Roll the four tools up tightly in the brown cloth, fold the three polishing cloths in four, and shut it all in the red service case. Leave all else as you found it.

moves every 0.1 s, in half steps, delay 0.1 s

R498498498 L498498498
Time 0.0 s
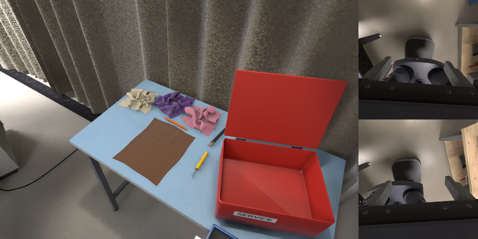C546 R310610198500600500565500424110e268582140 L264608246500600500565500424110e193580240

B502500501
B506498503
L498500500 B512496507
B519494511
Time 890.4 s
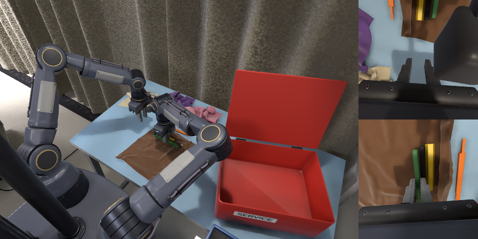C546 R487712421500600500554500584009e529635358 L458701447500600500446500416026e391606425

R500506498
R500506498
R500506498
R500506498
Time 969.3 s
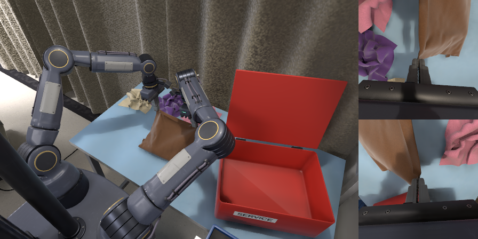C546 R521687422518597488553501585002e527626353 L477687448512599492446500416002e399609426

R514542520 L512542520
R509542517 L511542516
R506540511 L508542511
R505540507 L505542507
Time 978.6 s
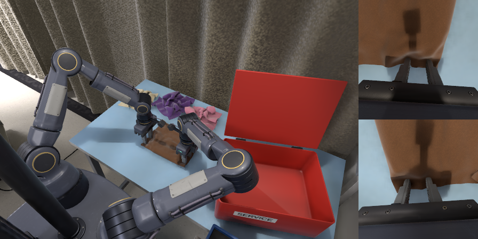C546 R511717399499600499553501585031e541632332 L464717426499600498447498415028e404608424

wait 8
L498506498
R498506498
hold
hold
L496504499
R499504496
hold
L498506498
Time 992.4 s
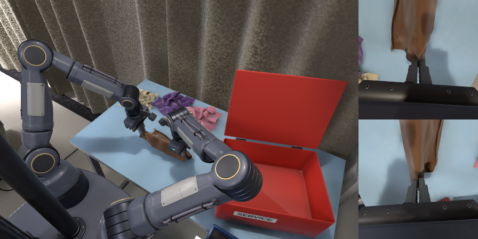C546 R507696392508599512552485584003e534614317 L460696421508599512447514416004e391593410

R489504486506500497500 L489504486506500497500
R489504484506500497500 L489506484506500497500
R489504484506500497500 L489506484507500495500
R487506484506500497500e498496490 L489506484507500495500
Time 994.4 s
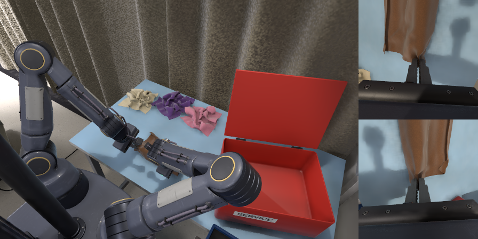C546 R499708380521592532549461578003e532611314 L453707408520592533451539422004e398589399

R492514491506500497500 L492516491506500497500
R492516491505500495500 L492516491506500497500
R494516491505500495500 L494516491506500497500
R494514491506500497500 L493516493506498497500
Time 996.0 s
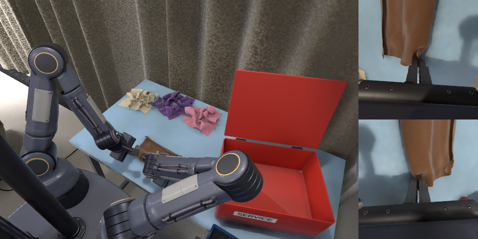C546 R496714375523590537548457576003e535615318 L450714404523590537452543424004e405591399

R489500486493500505500 L491500485493500505500
R492500487494498503500 L492500489492500503500
R494500491496498501500 L493500493
R495500495498500500500
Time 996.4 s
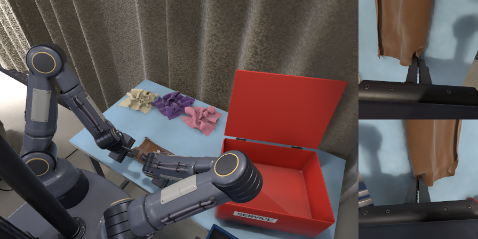C546 R495714373520592532549462579003e534614317 L449714402520593532451538422004e404590399

hold
L498500498
hold
R498498500500500500510 L498500498500500500510
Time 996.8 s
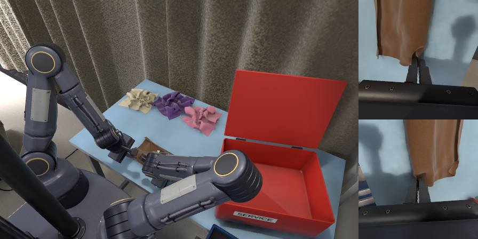C546 R494714373520593532549462579003e534614317 L449714402520593532451538422004e404590399

R500498500500500500506 L498498498500500500505
hold
hold
R498498498500500500503 L498500500500500500504
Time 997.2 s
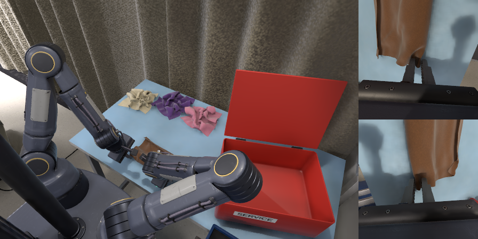C546 R495714373520593532549463579013e534614317 L449714401520593532451538422007e404590399

hold
hold
hold
hold
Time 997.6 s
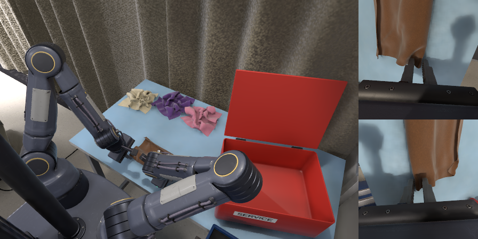C546 R494714373520593531549463579016e534614317 L449714402520593532451537421016e404590399

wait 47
R498496498 L498496498
R497492496500500500503 L497492496498502500503
R495486495498500500500 L495486495
R495482493498500502505 L493480493498500502505
R496478490496500503500e485478474 L491476493498500502500
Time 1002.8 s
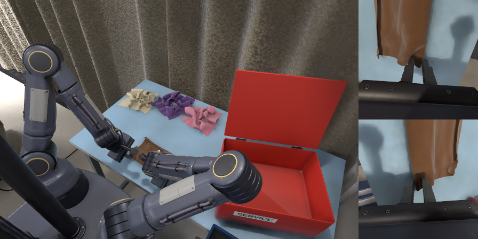C546 R494712372520593531549463579021e532611315 L448712401520593531450537422020e401589398

R498476490496500503505e485478470 L493476493496500503505
R501478496493500505500 L492480499490500502500
R506482501492498510504 L495482507484502501504
R514484508487498517500 L496486515478502500500
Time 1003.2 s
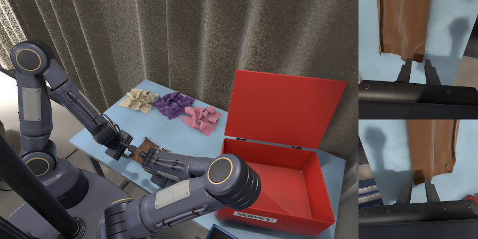C546 R494708371517594528550467580026e530607310 L447708400518594528449533420026e395587398

R519486513485498521500 L500486520472504501500
R519488515484498523500 L502488524469504499500
R517490513485498521500 L502488522471504499500
R514490510489498516500 L501490516480504500500
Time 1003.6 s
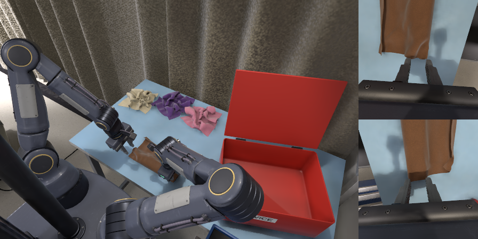C546 R498705373502598517553484584030e532610304 L447705405519598507448516416030e383590406

R509494505493498509500 L499494508486502498500
R504496501
L498498500
hold
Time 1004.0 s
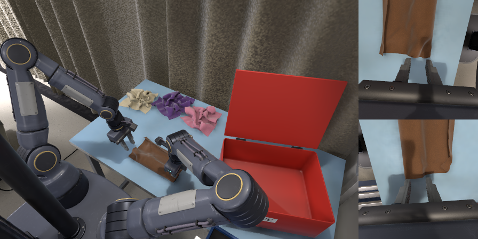C546 R500704375496599513553491585030e533612303 L447704407519598498447509416030e380592408

hold
R496504503496500501500 L502504500501500504500
R495508505492502499500 L504510499500500510500
R493516509486502498500 L510518498499500518500
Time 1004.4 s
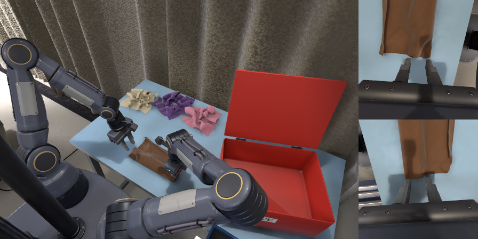C546 R500705375496599510553493585030e534613306 L448705407516599498447507416030e382592410

R492520512483500497500 L514522498498500523500
R490524514481500497500 L518524499498500523500
R492524514484500499500 L516524499498500521500
R493522509488502500500 L508522499499500516500
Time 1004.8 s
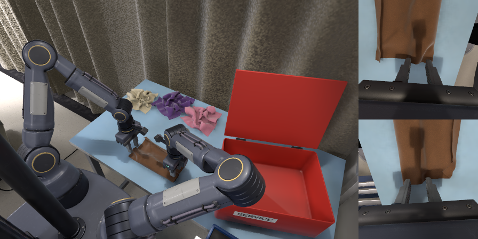C546 R498710378497600498553503585030e537618319 L452710407501600496446497416030e395597415

R494518503494500499500 L504520497499500508500
R496516501 L499518496
R496514499498500500500 L500516498500500500500
R498512498 L498512500
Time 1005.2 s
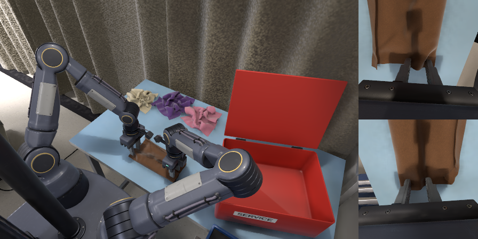C546 R498714379497600495553506584030e537620323 L452714406497600495446494416030e399599416

R498508500 L500506500
hold
L500500498
hold
R500498498
hold
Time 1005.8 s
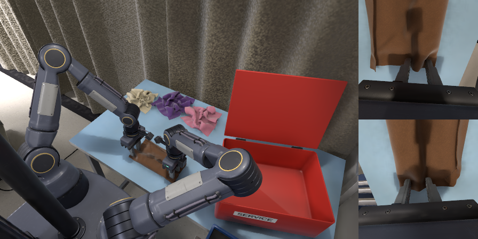C546 R498715379497600494554507584030e538621324 L452715407496600495446494416030e400600417

hold
R498502498 L498502498
R498504498 L498504498
R498506498 L498504498
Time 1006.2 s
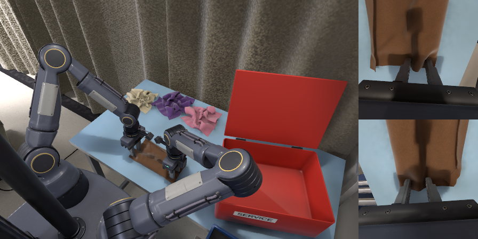C546 R498716379497600494554507584030e538622324 L452716407497600495446494416030e401600417

R498504498 L498504498
R498504498 L498506498
R498504498 L498506498
R500506498
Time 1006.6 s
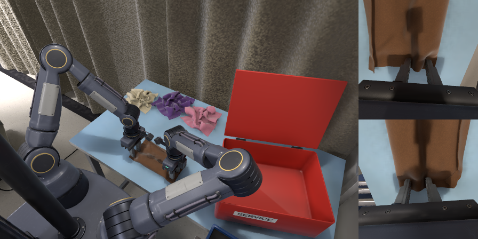C546 R497716379497600494554507584030e538622324 L452716406497600495446494416030e401601417

R500506498
hold
R500504498500500500496 L498504500500500500496
hold
L498506498
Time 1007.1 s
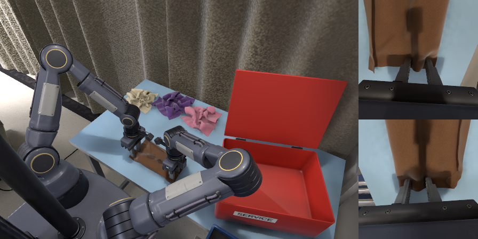C546 R497717379497600495553506584030e538622324 L452716406496600495446494416030e401601417

L498504498
hold
hold
R500502498500500500496 L498504500500500500496
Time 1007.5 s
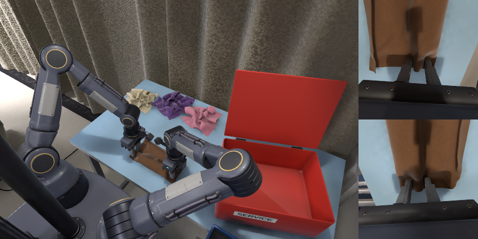C546 R497717379497600494553507584026e538622325 L452716406496600495446494416026e401601417

hold
R498504498500500500496 L498504498500500500496
hold
R499504496500500498496 L496504499502500500496
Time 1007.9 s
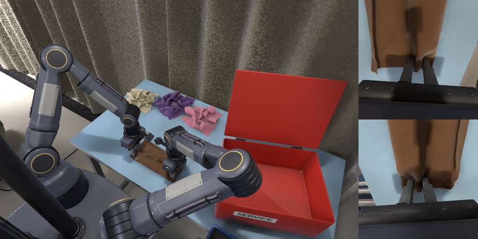C546 R497717379496600494553507584019e538622324 L452716406496600495446493416019e401601417

hold
R500504498502500500496 L498506498500500500496
L498504498
R500504498500500500497 L498504498500500500497
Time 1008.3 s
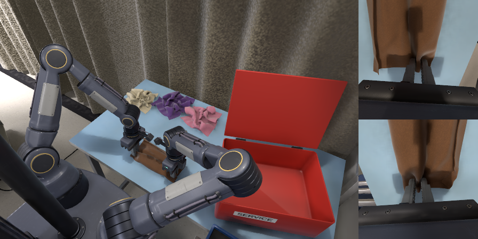C546 R497716378496600495553506584012e538622324 L452716406496600495446493416012e401601417

hold
R500504498 L496504499500500500497
hold
R500504498500500498497
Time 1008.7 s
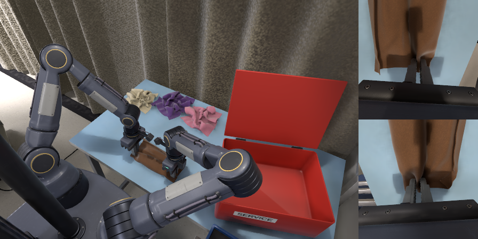C546 R497716378496600494553507584009e538622324 L452716406496600495446493416007e401601417

R499504496
R497504496500500498497 L495506497502500500497
hold
L495504497500500500500
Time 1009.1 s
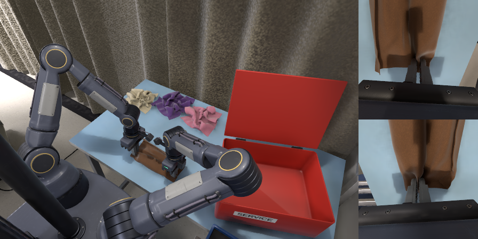C546 R497716378497600494553506584004e538622325 L452716406496600496446494416006e401600417

R499504496
hold
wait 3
R499502496500500500500 L494502499
R499500496 L493500497502500500500
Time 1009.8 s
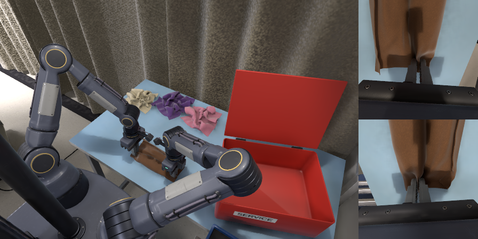C546 R497716378497600495553506584004e538621324 L452716406497600495446494416006e401600417

R497494494502500500500 L493496495
R497490492504500497500 L493490495504500497500
R497486492506502497500 L495486495504498497500
R495484493506502497500 L495484495506498497500
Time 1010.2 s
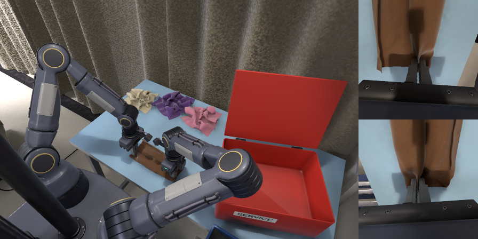C546 R497715377498600496553504585004e537620323 L451715405498600497446496416004e400599416

R495482495504500497500 L495484495
R497482494504498497500 L495484497504500497497
R497482496502500498500 L495482497
R497482496 L498482498
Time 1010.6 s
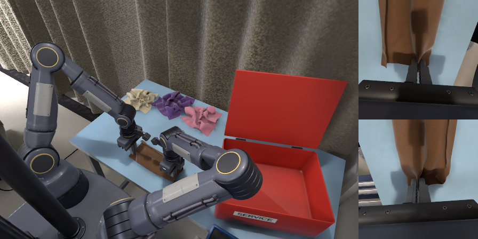C546 R496711376499600499554501584004e535616320 L451711404500600500447499415003e397596412

R498480498 L498482498502500500500
R500480498 L498482500
R500482498 L498482498
R500482498502500500500 L498482498
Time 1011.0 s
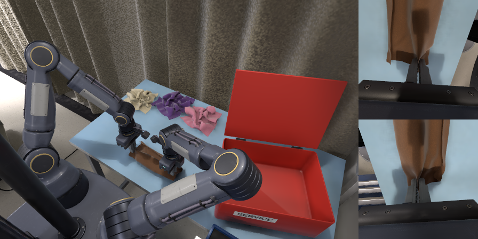C546 R496708376500600499554501584004e534613318 L451708404500600500447500415003e395594411

R500482498 L498482500
R500484498 L498484500
R498488498 L498488500
R498492498 L498492500
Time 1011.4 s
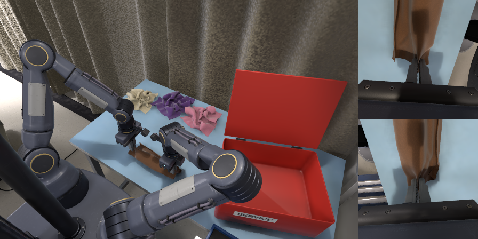C546 R496705376500600500554500584004e533612316 L451705404500600500447500415003e393593410

hold
hold
hold
R500498498
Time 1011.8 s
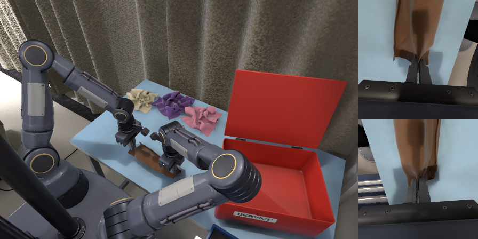C546 R496704376499600500554500584004e533611316 L451704404500600500447500415003e393593410

hold
L498498498
R500494500 L498494500
R500490502502500498500 L498490502502500498500
R503482504505500495500e494494491 L501482504506500497500
R503474506507500495500 L503474506507500495500
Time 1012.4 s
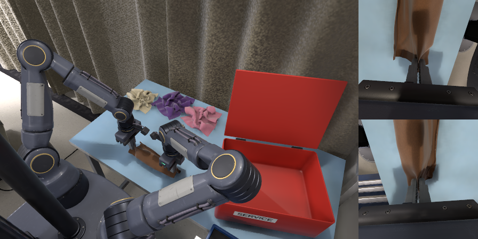C546 R496702377501600502554498584004e532610315 L451702405501600502447502415003e391592409

R503468508509500492500 L505466507509500494500
R504464511511500492500 L506464511511500494500
R506464513511498492500 L506464513511502492500
R509468517511500492500 L509468517511500492500
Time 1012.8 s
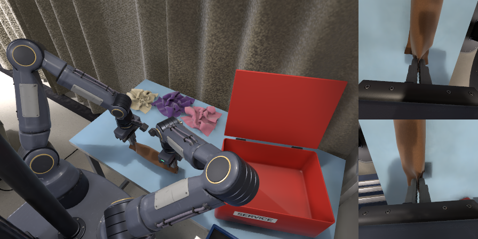C546 R498695379506599509553490584004e528606311 L453695407506599509447510416003e387590404

R512474522513500492500 L514474520513500492500
R515480526515500491500 L517480526515500491500
R517484529516500489500 L519486529516500489500
R520488533516500489500e498498500 L520488533516500489500
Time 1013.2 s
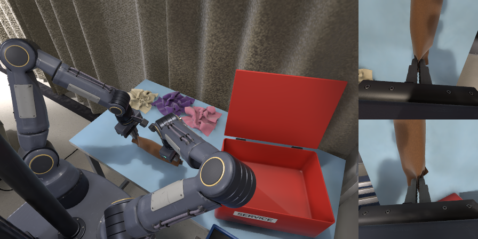C546 R501691384512598518552478582004e525603309 L456691412512598518448522417003e385588402

R520490535516500489500e503502504 L520490535516500489500
R523490537518500489500 L523490537518500489500
R520490535518500489500 L520490535518500489500
R520492533516500489500 L520492533516500489500
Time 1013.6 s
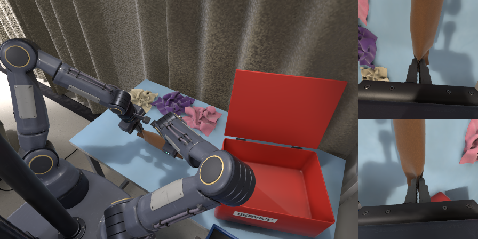C546 R505690392519594529550465579004e525603310 L461690420519594529450535421003e387588401

R520494535518500489500 L520494535516500489500
R522496535518500489500 L520498535518500489500
R522500535518498489500 L520500535518500489500
R520502533516500489500 L520504533518500489500
